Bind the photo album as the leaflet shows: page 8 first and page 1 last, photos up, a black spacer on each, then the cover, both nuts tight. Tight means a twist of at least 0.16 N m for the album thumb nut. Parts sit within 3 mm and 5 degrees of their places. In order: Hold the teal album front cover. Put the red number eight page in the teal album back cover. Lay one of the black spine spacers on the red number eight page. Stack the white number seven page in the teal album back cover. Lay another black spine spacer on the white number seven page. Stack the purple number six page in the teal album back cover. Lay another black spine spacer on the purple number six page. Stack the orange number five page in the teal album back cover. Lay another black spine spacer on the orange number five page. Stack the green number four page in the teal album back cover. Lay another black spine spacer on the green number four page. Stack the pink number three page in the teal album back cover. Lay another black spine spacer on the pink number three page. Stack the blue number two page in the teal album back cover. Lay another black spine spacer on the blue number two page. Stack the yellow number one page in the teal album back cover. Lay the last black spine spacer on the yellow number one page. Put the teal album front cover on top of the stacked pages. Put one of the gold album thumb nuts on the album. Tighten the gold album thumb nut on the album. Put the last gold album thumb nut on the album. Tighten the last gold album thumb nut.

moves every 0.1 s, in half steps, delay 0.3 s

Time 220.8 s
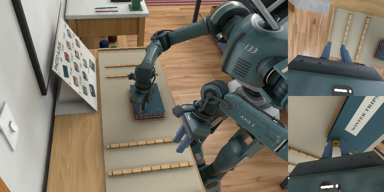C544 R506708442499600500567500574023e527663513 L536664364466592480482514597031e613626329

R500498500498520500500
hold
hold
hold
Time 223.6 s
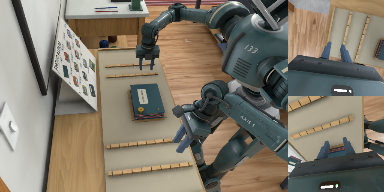C544 R512700515499600500600501507044e556648579 L536664364466592480482514597031e613626329

R509502626500528498500
R507502626500528500500
R507504624502528500500
R508512606502524500500
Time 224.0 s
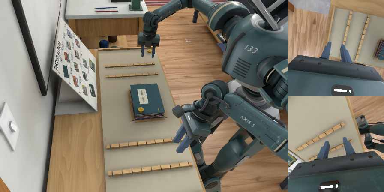C544 R514700543500600500599500485044e574632589 L536664364466592480482514597031e613626329

R506522586500518500500
R505536553500512500500
R503546525
R499534506
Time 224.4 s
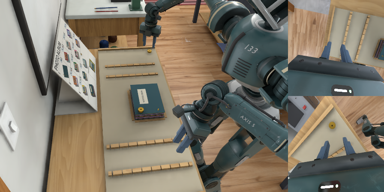C544 R516702568499600500594501466044e583622591 L536664364466592480482514597031e613626329

R500516500
hold
hold
hold
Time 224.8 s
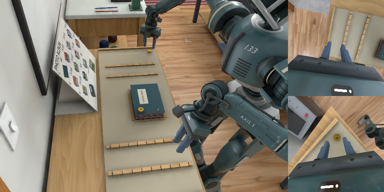C544 R516709573499600500593501463044e582624591 L536664364466592480482514597031e613626329

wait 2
R502512500
R504524499
R504532499
R504532499
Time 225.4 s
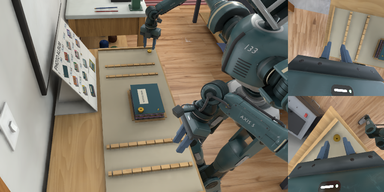C544 R516710573499600500593501463044e581624591 L536664364466592480482514597031e613626329

R502524498
R500510500
hold
hold
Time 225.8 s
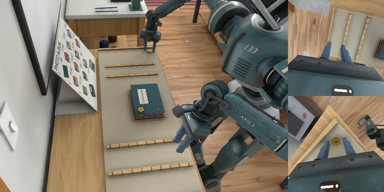C544 R517717573500600500593501463044e580626591 L536664364466592480482514597031e613626329

R500500500500500500460
R500500500500500500460
R500500500500500500460
R500500500500500500468
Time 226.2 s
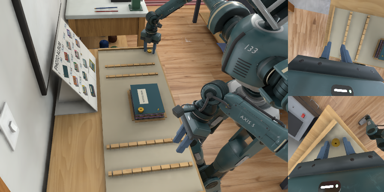C544 R517717573499600500593501463041e580626591 L536664364466592480482514597031e613626329

hold
hold
hold
hold
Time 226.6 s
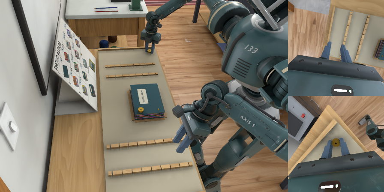C544 R517717573499600500593501463025e580626591 L536664364466592480482514597031e613626329

R500480500
R500456500500498500500
R499438494500490500500
R500434482500478500500e518488502
R503450464500452500500
R503476446500426500500
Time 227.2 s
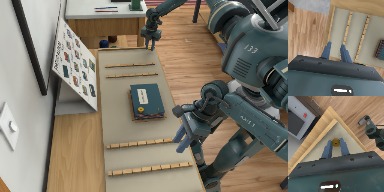C544 R517709572499600500594501466025e582623591 L536664364466592480482514597031e613626329

R503494436500410500500
R503500432500404500500
R506500430500402500500
R506502428500402500500
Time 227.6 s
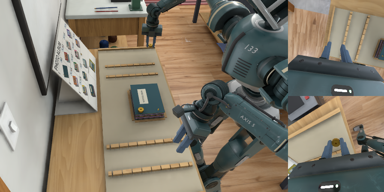C544 R518702561499600500599501516025e582624591 L536664364466592480482515597031e613626329

R504502430500404500500
R504500428500402500500
R504500430500402502500
R504500430500402502500
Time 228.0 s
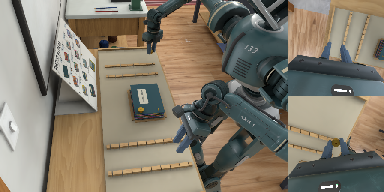C544 R519702546500600500560500580025e576630590 L536664364466592480482515597031e613626329

R506502430500402500500
R506502428500402500500
R504500430500402500500
R504500430500402500500
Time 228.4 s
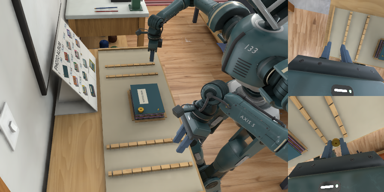C544 R520703530499600500489500599025e568640586 L536664364466592480482515597031e613626329

R506500428500400500500e451536463
R504500430500402502500
R504500428500400500500
R506502430500402500500
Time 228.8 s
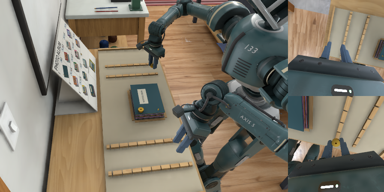C544 R520703514500600500424499565025e557649579 L536664364466592480482515597031e613626329

R506502430500402500500
R506500430500402500500
R504500430500402502500
R504500430500402502500
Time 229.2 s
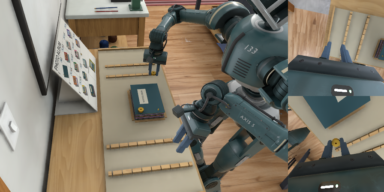C544 R521703499500600500400500494025e547656568 L536664364466592480482515597031e613626329

R506500430500400500500
R506500430502400500500
R506502430500402500500
R504502430500402500500
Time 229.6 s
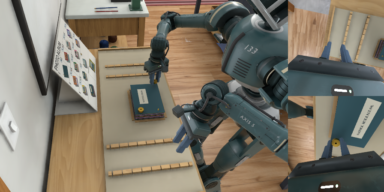C544 R522704483499600500432500427025e537659555 L536664364466592480482515597031e613626329

R504500428500400500500
R504500430500402500500
R506500430500402500500
R506500430500402502500
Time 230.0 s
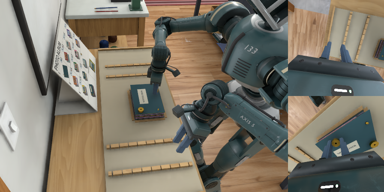C544 R523704467500600500501500400025e530659540 L536664364466592480482515597031e613626329

R506500430500400502500
R505502432500404500500
R504502442500416500500
R502500454500436500500
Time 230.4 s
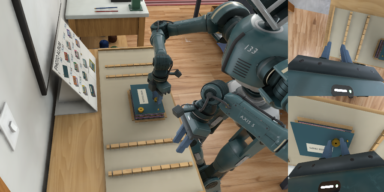C544 R524704451499600500569501428025e525656525 L536664364466592480482515597031e613626329

R501498476500464500500
R501500492500486500500
hold
hold
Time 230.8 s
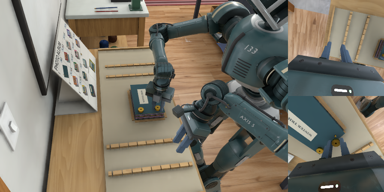C544 R525704441500600500595500469025e524654515 L536664364466592480482514597031e613626329

hold
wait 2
R503500508
R504502515
R504506519
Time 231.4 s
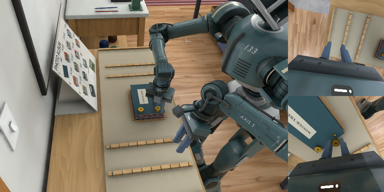C544 R525705441500600500595500470025e524654515 L536664364466592480482514597031e613626329

R504510515
R503512508
R501514504
hold
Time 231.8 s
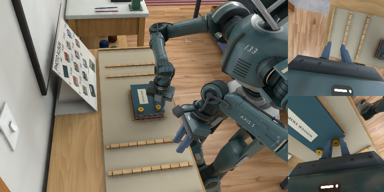C544 R526706445500600500595500470025e524655519 L536664364466592480482514597031e613626329

R500502500
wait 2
R500502500500524500500
R500502500500552500500
R500502500500578500500e508522497
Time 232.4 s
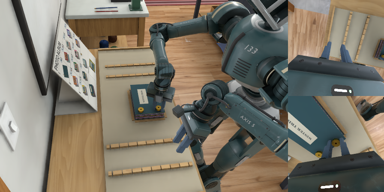C544 R526707445500600500595500470025e525655519 L536664364466592480482514597031e613626329

R500502500500600500500
R500502498500610500500
R500502498498614500500
R500502498498614502500
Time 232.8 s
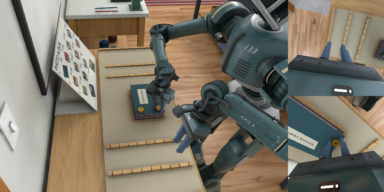C544 R526707445500600500572501431025e526659519 L536664364466592480482515597031e613626329

R500502498498614502500 L500500500
R500502498498614500500e504510499
R500502498498612500500
R500502498498612500500e500500500
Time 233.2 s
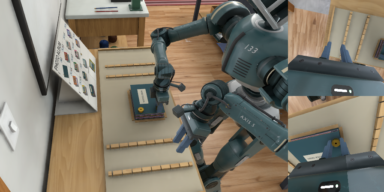C544 R526707446499600501494501400025e528663519 L536664364466592480482515597031e613626329

R500502498498614500500
R501502496498614502500e504510501
R501502496498614502500e498498502
R501502496498614502500
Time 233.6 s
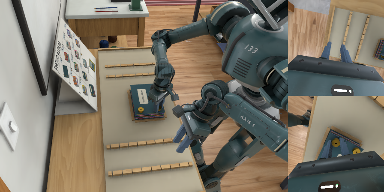C544 R526708446500600501421501438025e528664518 L536664364466592480482515597031e613626329

R501502496498612502500e500498502
R499502496498612502500
R499502496498614502500e500498502
R498500498498612502500e498496502
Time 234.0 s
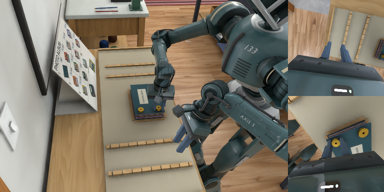C544 R526708446500600501402500520025e528664518 L536664364466592480482514597031e613626329

R498500498498612502500e500502500
R498500498498614502500e498496500
R498500498498612502500
R498500498498614500500e502504498
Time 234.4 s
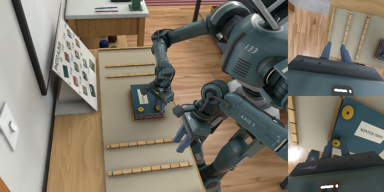C544 R526708446500600501452499587025e528664519 L536664364466592480482514597031e613626329

R498500498498610500500e500500498
R498500498498596500500
R498500498498576500500
R498500498500544502500
